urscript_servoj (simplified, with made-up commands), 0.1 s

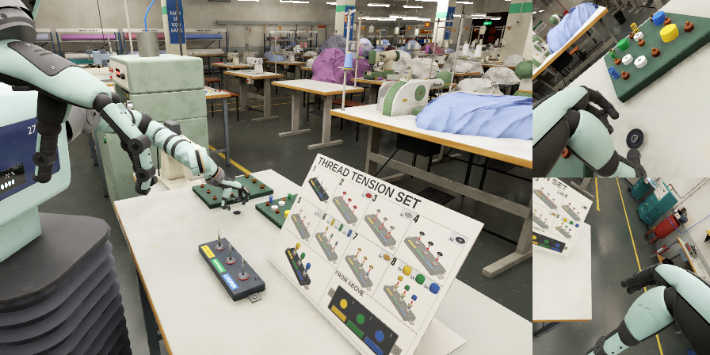R joints 105 94 -65 111 -117 98 -166, 467 -309 1225, 0 0 -100, 100 0 0, 81, tips 13 -10 103, 18 89 104, 3 90 105. L joints 1 72 -19 118 45 -80 117, 407 439 821, 12 -8 -99, -70 -71 -3, 30, tips 13 -10 93, 13 -68 93, 5 -37 62. Torso joints 252. Base. Camera 664 -575 1336, -14 92 -37, 99 15 -1
right: servoj([1.8370, 1.6473, -1.1364, 1.9391, -2.0382, 1.7118, -2.9004])
right: rq_move(0)
right: set_thumb([0.013, -0.010, 0.103])
right: set_index([0.018, 0.089, 0.104])
right: set_middle([0.003, 0.090, 0.105])
left: servoj([0.0136, 1.2640, -0.3261, 2.0666, 0.7869, -1.3886, 2.0333])
left: rq_move(161)
left: set_thumb([0.013, -0.010, 0.093])
left: set_index([0.013, -0.068, 0.093])
left: set_middle([0.005, -0.037, 0.062])
set_torso([0.252])
set_base([0.000, 0.000, 0.0000])

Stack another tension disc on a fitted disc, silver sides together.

left: rq_move(172)
left: set_thumb([0.013, -0.014, 0.091])
left: set_index([0.013, -0.066, 0.092])
left: set_middle([0.005, -0.037, 0.061])
set_base([0.000, 0.000, -0.0001])
